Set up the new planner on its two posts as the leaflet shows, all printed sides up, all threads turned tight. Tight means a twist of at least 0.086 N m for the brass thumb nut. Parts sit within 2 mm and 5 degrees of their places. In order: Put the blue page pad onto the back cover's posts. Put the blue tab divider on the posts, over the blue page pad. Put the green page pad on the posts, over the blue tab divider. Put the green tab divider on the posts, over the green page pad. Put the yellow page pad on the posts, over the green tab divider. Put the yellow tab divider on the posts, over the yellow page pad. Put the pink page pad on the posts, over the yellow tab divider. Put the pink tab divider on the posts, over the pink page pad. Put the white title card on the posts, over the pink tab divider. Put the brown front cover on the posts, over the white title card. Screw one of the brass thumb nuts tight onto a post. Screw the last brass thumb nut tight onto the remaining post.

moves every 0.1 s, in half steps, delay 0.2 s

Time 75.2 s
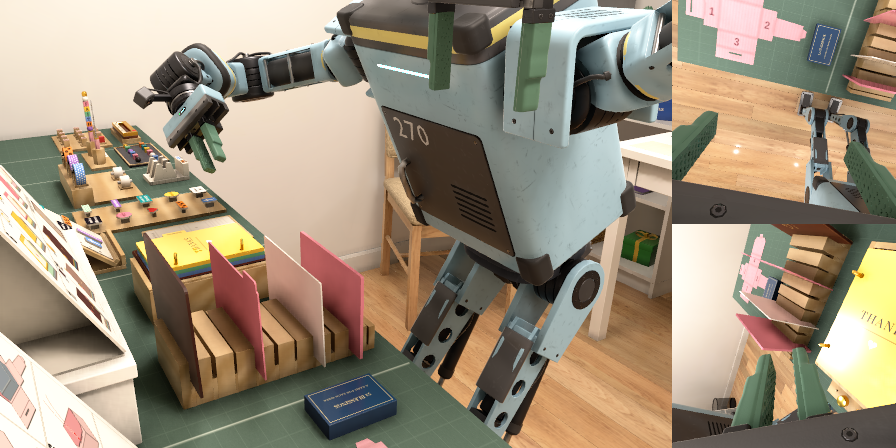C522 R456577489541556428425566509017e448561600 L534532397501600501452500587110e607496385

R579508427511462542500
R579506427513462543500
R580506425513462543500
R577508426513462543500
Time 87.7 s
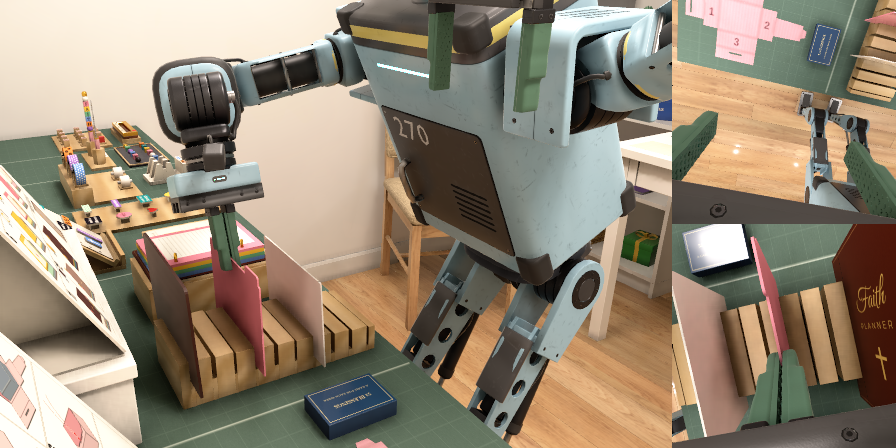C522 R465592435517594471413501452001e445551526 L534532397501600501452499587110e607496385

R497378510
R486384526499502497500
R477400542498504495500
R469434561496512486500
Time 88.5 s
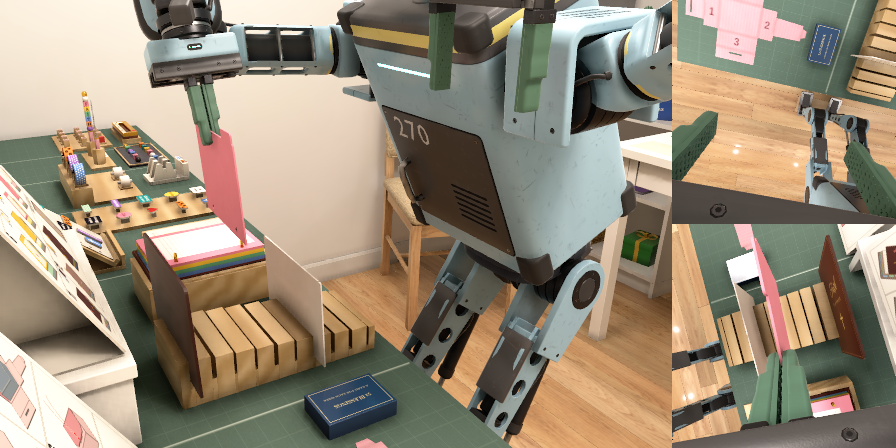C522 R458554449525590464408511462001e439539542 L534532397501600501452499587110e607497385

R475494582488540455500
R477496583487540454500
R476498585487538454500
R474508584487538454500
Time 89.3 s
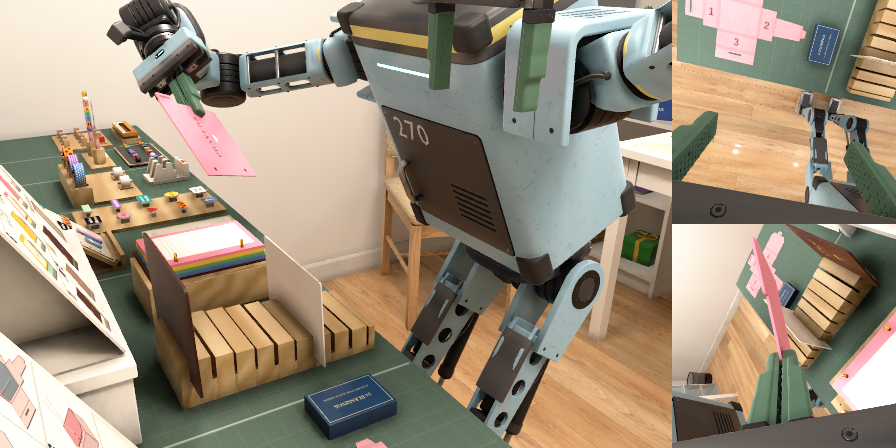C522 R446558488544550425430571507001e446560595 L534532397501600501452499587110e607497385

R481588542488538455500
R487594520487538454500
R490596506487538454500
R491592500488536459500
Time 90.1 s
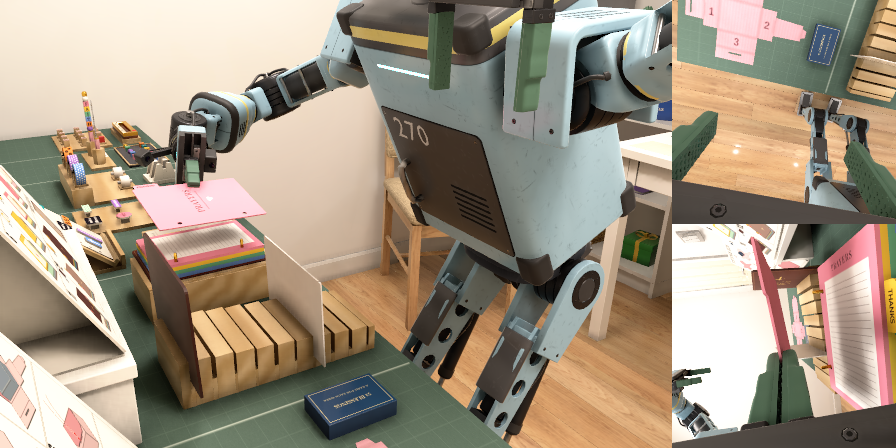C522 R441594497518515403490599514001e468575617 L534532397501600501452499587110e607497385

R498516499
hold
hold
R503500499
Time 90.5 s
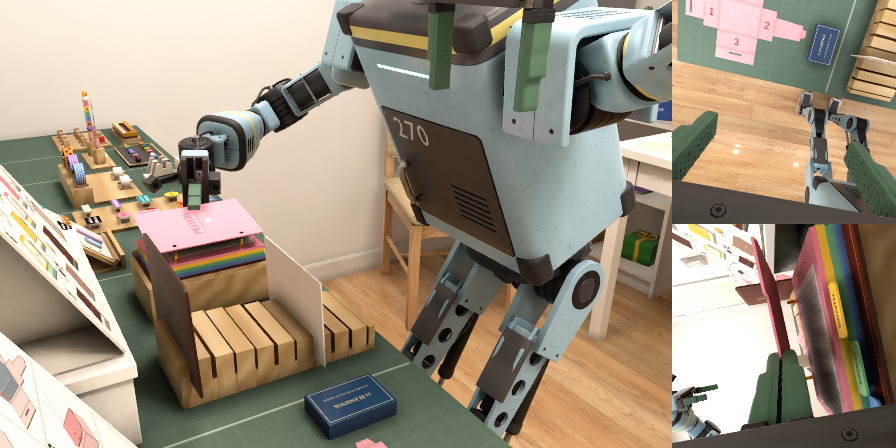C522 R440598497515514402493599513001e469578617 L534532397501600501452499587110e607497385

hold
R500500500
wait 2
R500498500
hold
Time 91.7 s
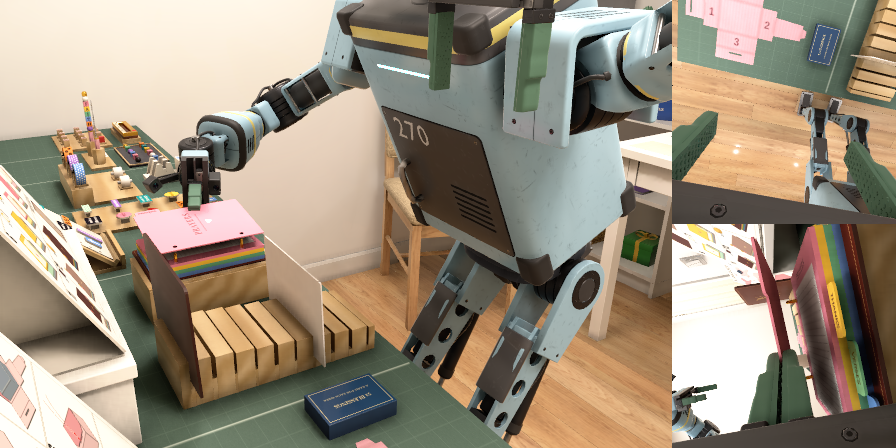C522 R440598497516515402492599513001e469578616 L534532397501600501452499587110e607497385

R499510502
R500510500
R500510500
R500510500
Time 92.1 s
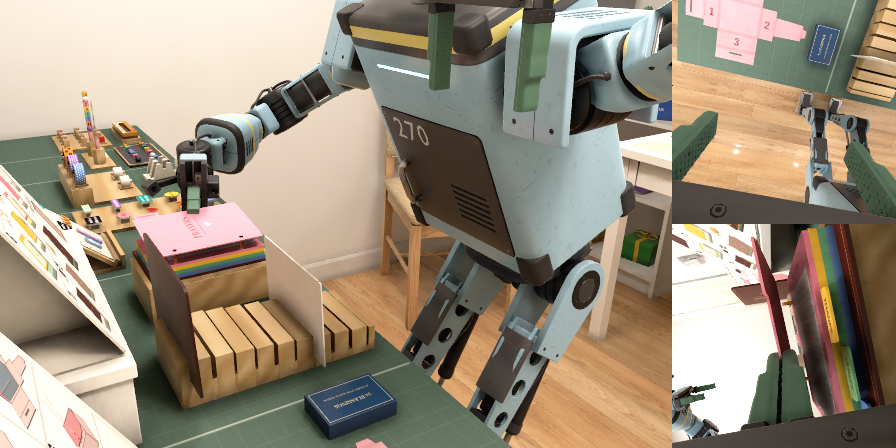C522 R440600497516515402492599513001e469579616 L534532397501600501452499587110e607497385

R501506498505500503500
R501502498511500506500
R501500498509500505500
hold
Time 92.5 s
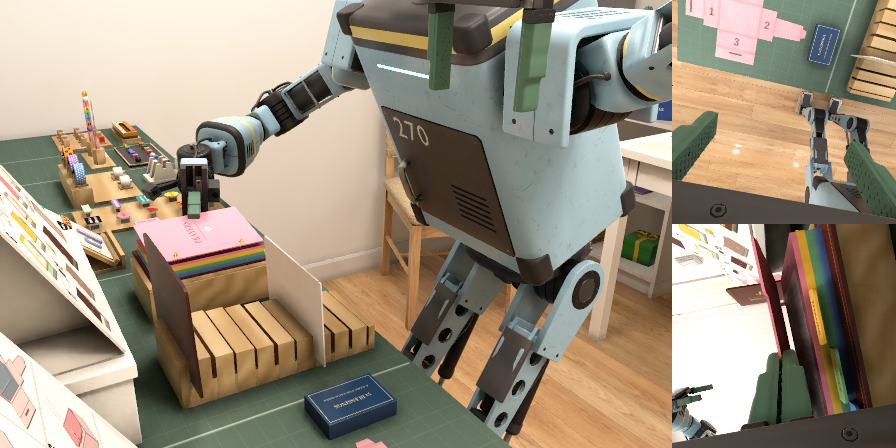C522 R440602497516518403490598517001e468578616 L534532397501600501452499587110e607497385

hold
hold
R500500500500500500512
hold
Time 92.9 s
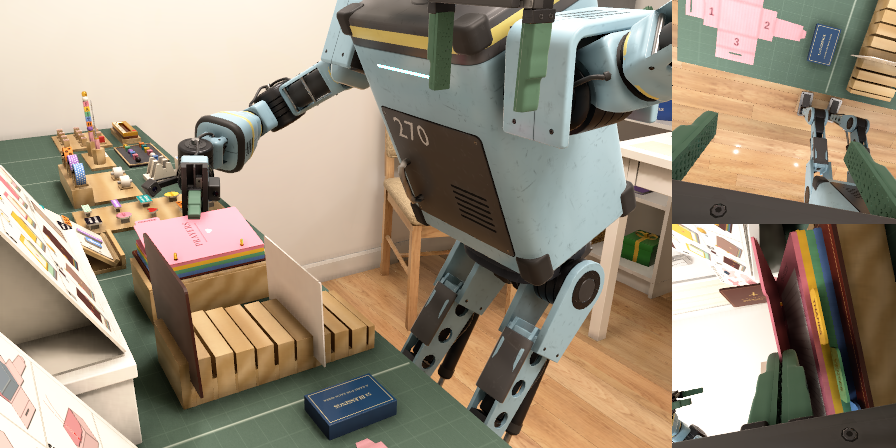C522 R440602497516520403490598519001e468577616 L534532397501600501452499587110e607497385

hold
hold
R497500505
R493498512
R487496523
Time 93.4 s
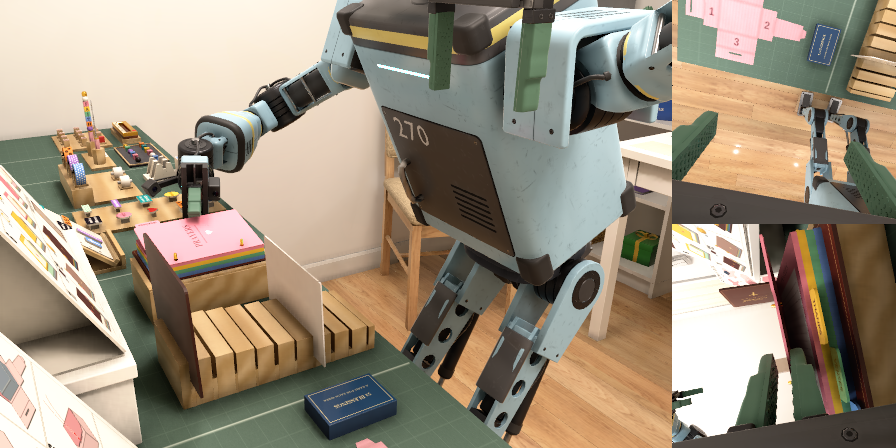C522 R440602497516520403490598519013e468577616 L534532397501600501452499587110e607497385

R481494535
R479492534500500500504
R487490525
R493482512501498503500
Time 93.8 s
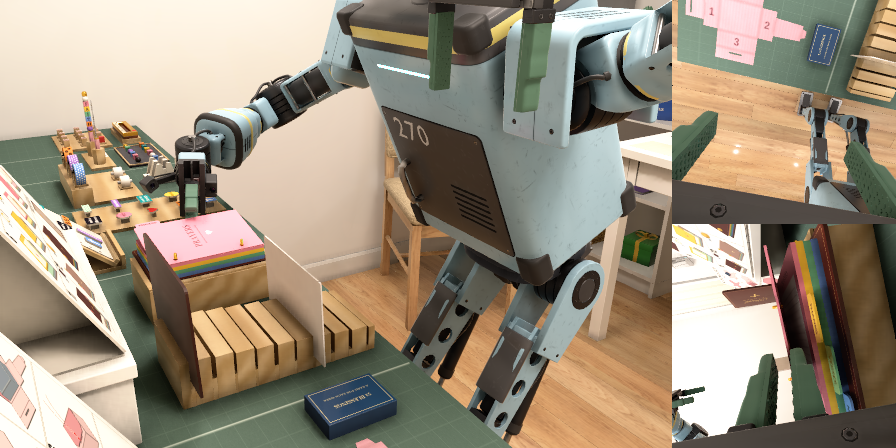C522 R437601502516520403490598519013e469574619 L534532397501600501452499587110e607497385

R499466506502494508500
R504448502504484518500
R507436499508474527500
R513430493510468535500
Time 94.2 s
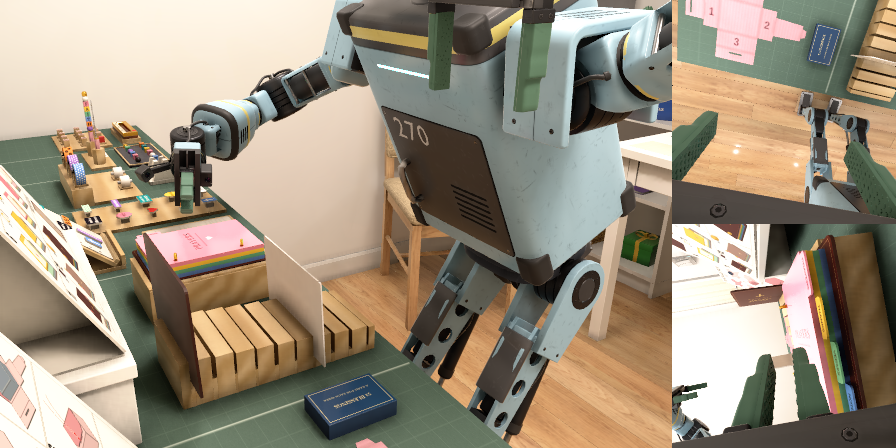C522 R436594505520523405482596519017e468570620 L534532397501600501452499587110e607497385

R520430484512464541500
R532438467513462543500
R548452446513460543500
R558470432513460543500
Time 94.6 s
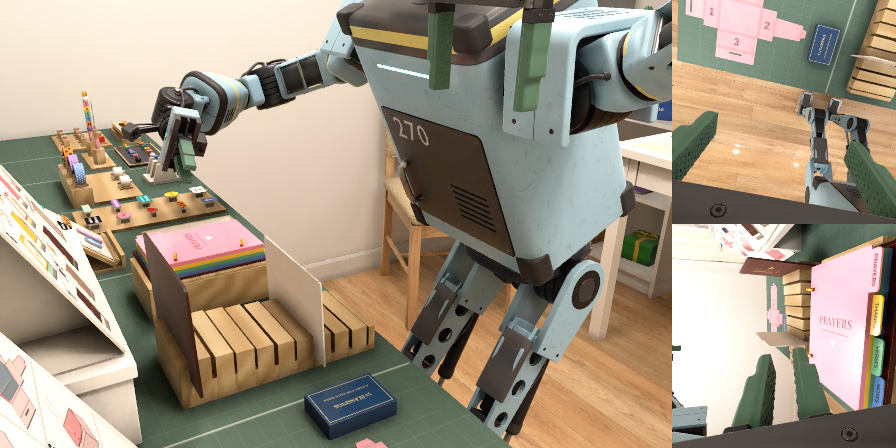C522 R439580503533536413455587519017e460565614 L534532397501600501452499587110e607497385

R564488421513460543500
R566500418513462543500
R566506418513462543500e449492385
R566506418513462543500e455482379
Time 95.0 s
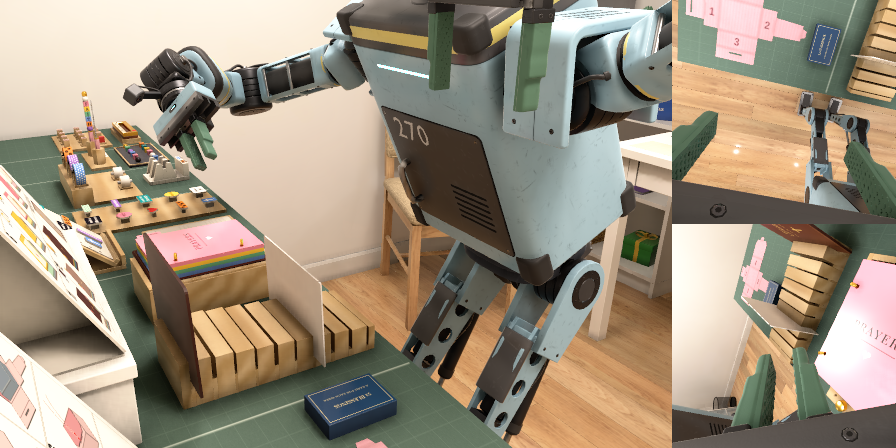C522 R453575485542559431423563506017e447567594 L534532397501600501452500587110e607497385

R564506417511460542500e464476371
R564506417511460542500
R561506417513462543500
R560508419513462543500
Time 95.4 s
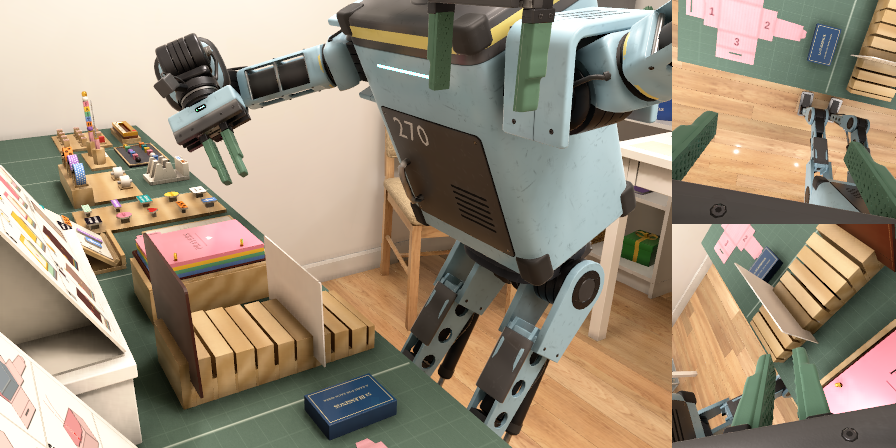C522 R466577469539575447409539488017e439562566 L534532397501600501452500587110e607496385

R558510420511462542500
R550518429511466538500
R540528444508472532500
R526532464506480522500
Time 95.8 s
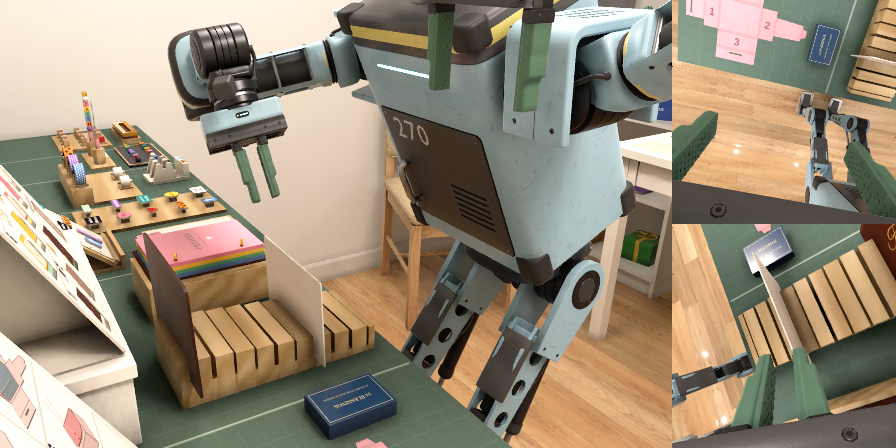C522 R480579450524591466409509461017e441553538 L534532397501600501452500587110e607496385

R513532480502490513500
R505526491500496504500
R501516498
R500506500500500500500
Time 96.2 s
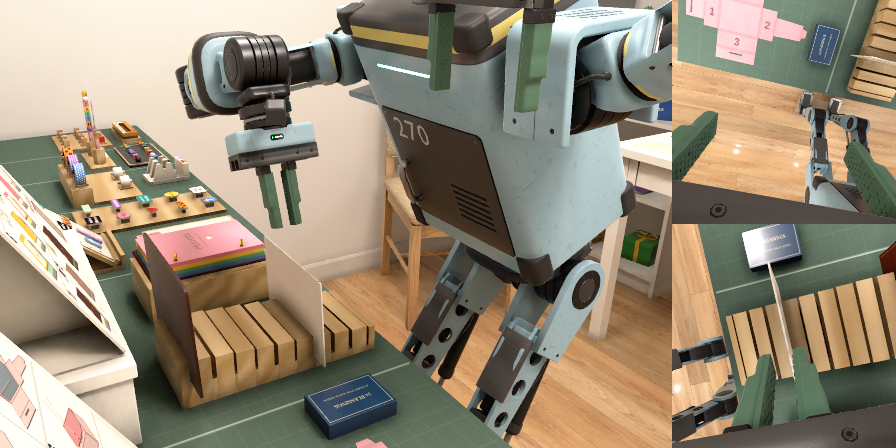C522 R483585445516594470412500452017e444553529 L534532397501600501452499587110e607497385

hold
hold
hold
R499508502
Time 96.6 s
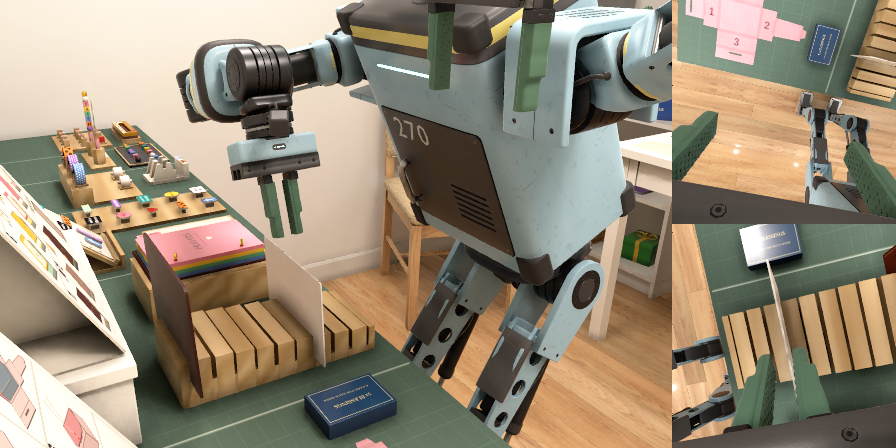C522 R484587445516594471413500452017e444553529 L534532397501600501452499587110e607497385

R499520502
R500540500
R500552500
R500546500
R500528500500500500483
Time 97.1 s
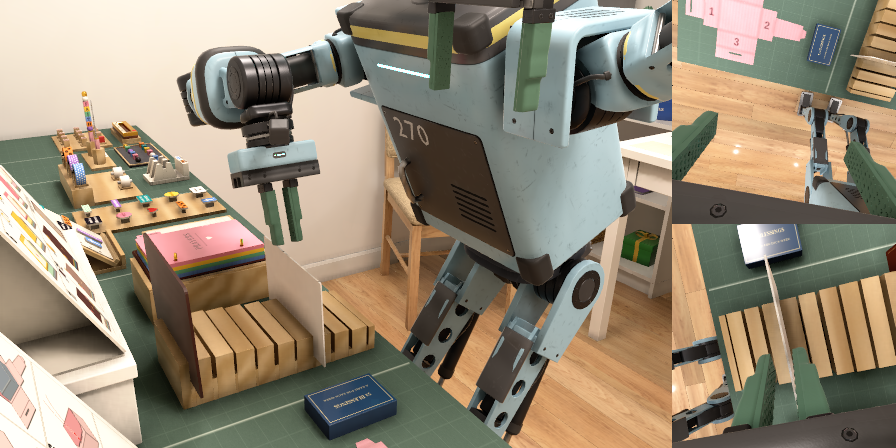C522 R483594445516594471413500452017e445557530 L534532397501600501452499587110e607497385

R500512500
hold
hold
R500498500
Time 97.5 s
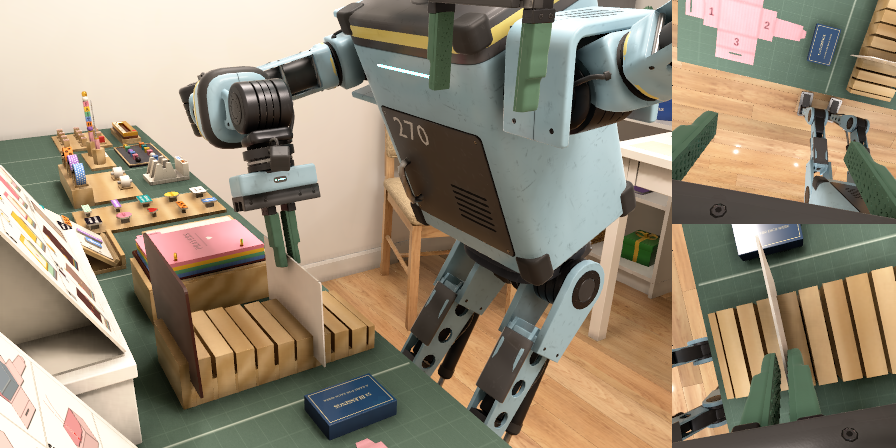C522 R483598445516594471413500452002e445559531 L534532397501600501452499587110e607497385

R500488500
R500472500
R500436500
R502404501
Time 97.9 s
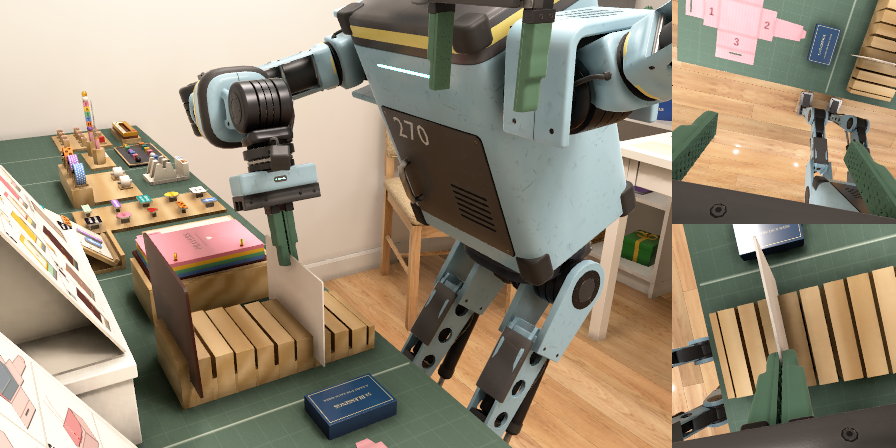C522 R484595445517594471413500452001e445558531 L534532397501600501452499587110e607497385

R501384503
R495380509
R486384526499502497500
R476398544498504495500
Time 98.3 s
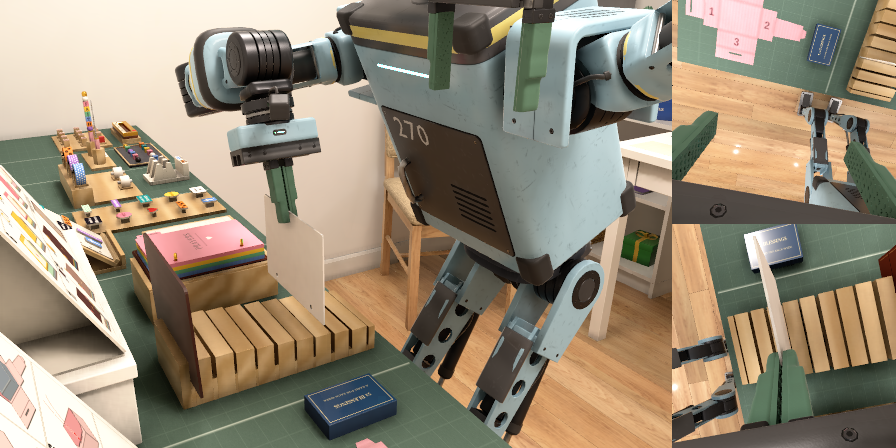C522 R483576445516594470412500452001e444545528 L534532397501600501452499587110e607497385

R467432560496512486500
R461466570493520476500
R455488573490528465500
R452494572489534458500
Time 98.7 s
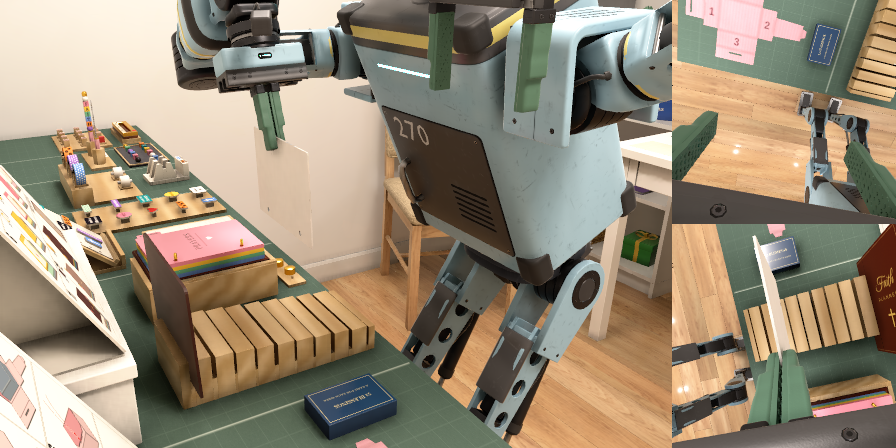C522 R478557455521592467410505457001e439541540 L534532397501600501452499587110e607497385

R449496568488538455500
R446496566488540455500
R444496565488538455500
R442496564487538454500
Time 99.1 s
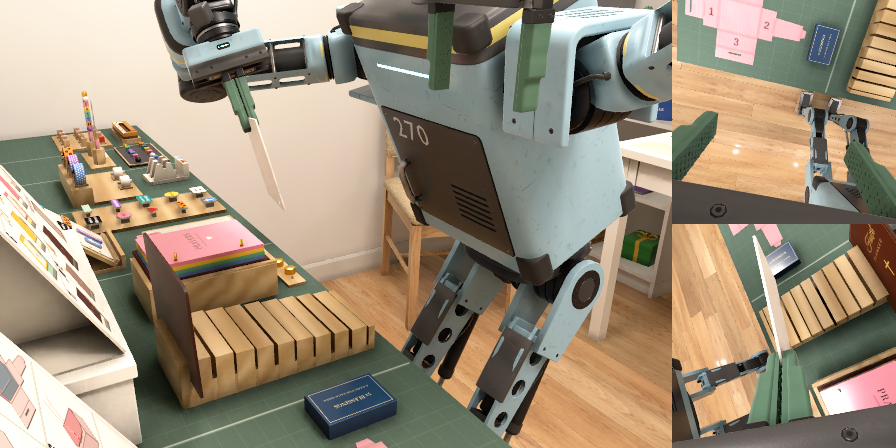C522 R466555472539577449408535483001e437553566 L534532397501600501452499587110e607497385

R440506563487538454500
R439520565488538452500
R440540563488540452500e555532617
R443560558487540454500e563526610
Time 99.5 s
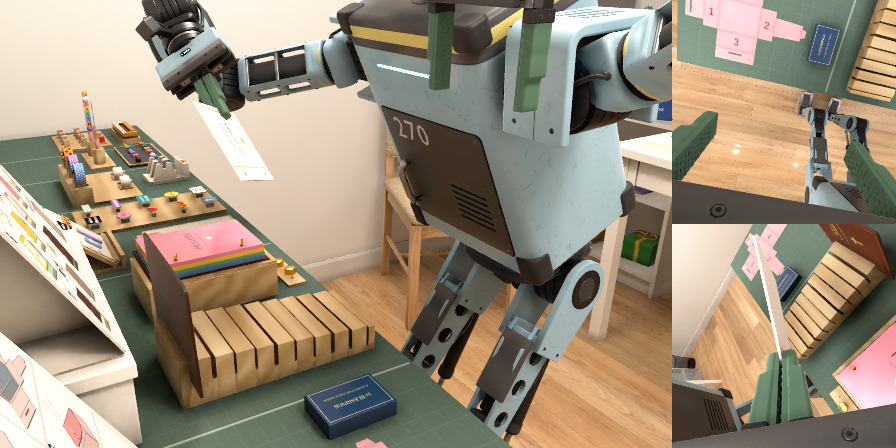C522 R453557486545556430424565503001e444562591 L534532397501600501452499587110e607497385

R453574545488538455500
R463584530488538455500
R476590514487538454500
R486590504486538456500
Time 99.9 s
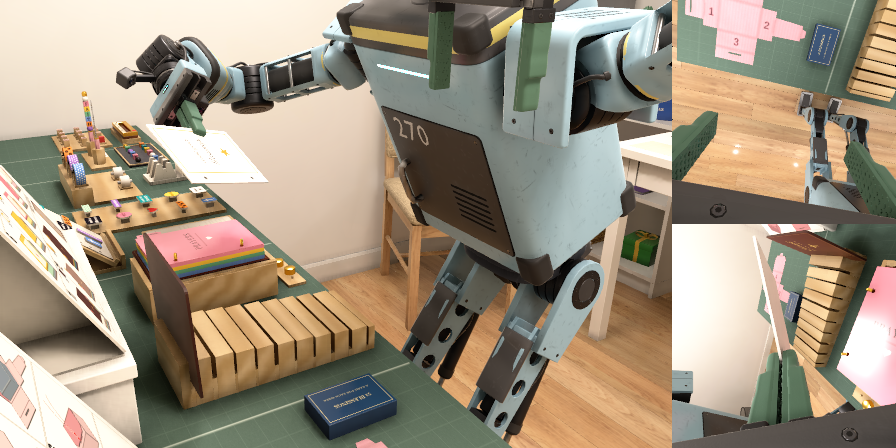C522 R443569496539537416449585514001e458568610 L534531397501600501452499587110e607497385

R492586498488536459500
R495582497491530466500
R496568498493520476500
R498552499496512486500
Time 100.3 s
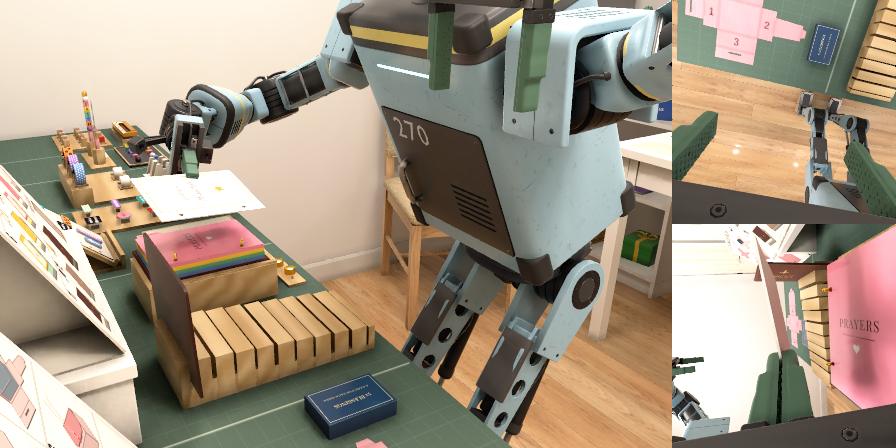C522 R440590497521517404485598515001e468577616 L534532397501600501452499587110e607497385

R498532499499506493500
R500514500
R500504500
hold
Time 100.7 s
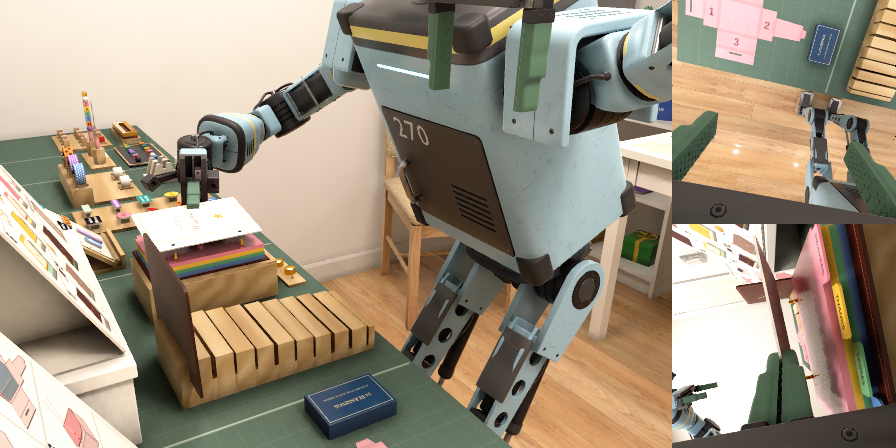C522 R440598497516514402493599513001e471581616 L534532397501600501452499587110e607497385

hold
R502502501
R504504502
R502506501
R500506500
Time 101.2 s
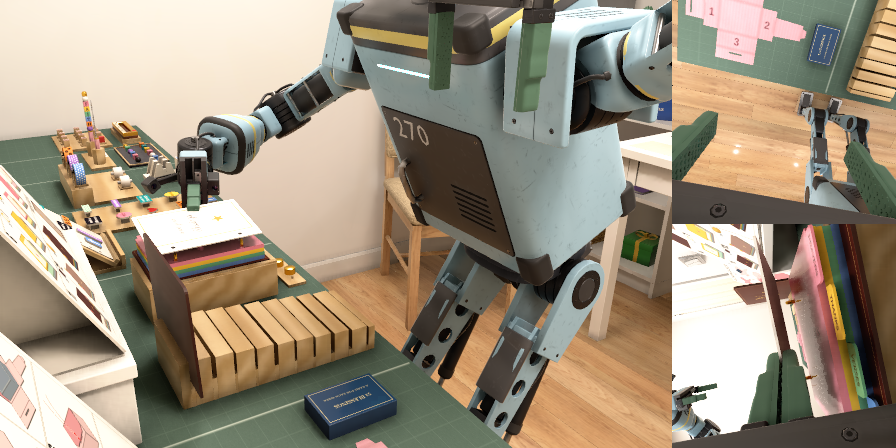C522 R441599497517515402493599514001e471581616 L534532397501600501452499587110e607497385

R501508498
R500510500
R500512500
R500510500
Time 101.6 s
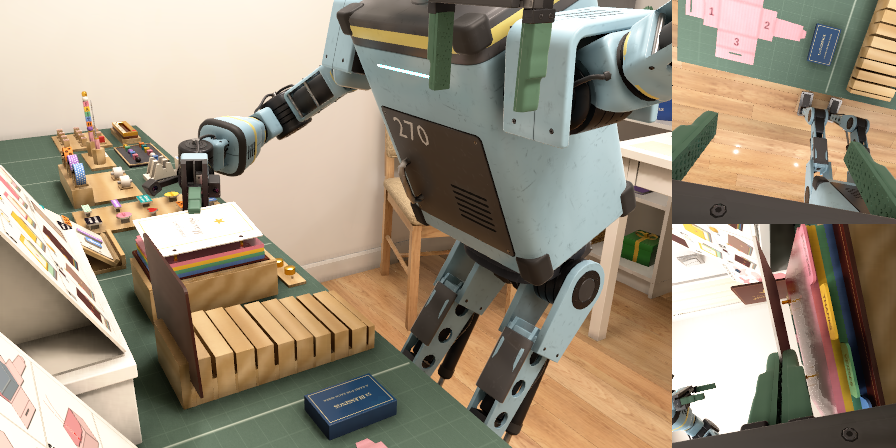C522 R441600497517515402493599514001e472582616 L534532397501600501452499587110e607497385

R503504499505500503500
R504498497512500507500
R501496498
hold
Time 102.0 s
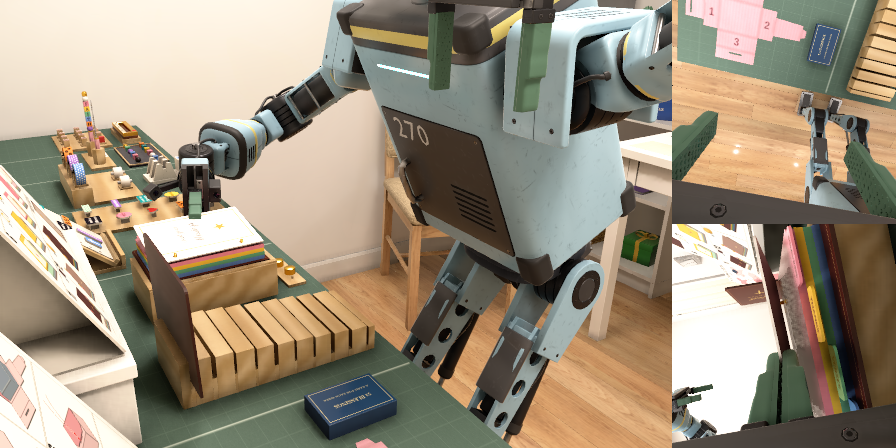C522 R441602497516518403491598516001e470580616 L534532397501600501452499587110e607497385

hold
R500500500500500500512
hold
hold
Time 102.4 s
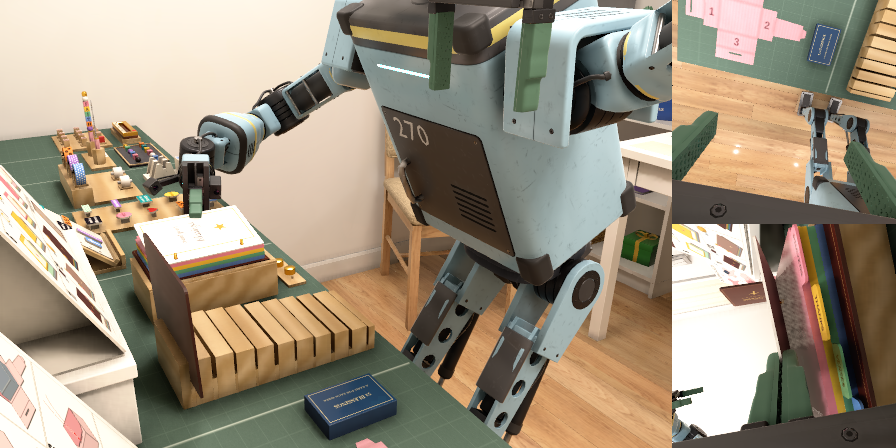C522 R441601497516520403490598519009e470580616 L534532397501600501452499587110e607497385

hold
R499500502
R495498509
R490496518
R485494528
